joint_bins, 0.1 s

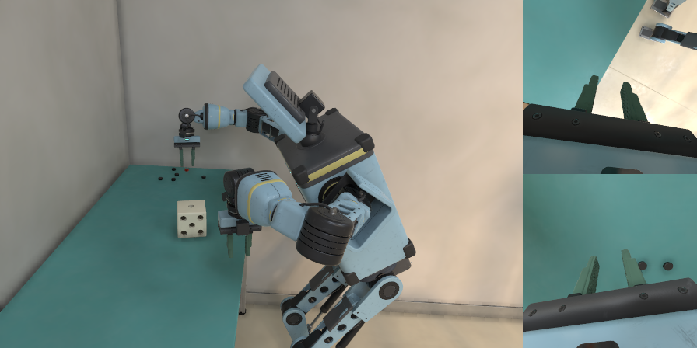R joints 131 69 -100 72 -71 92 -89, 521 -513 103, 0 26 -97, 100 4 1, 36. L joints 152 61 -109 133 -71 88 -16, 368 255 144, -1 0 -100, -99 -11 1, 36. Torso joints 383. Base. Camera 477 1219 786, -15 -91 -39, -99 14 5

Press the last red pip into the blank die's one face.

125 125 127 114 121 128 116 84 128 128 128 128 128 128 128 83 128 128 128 128
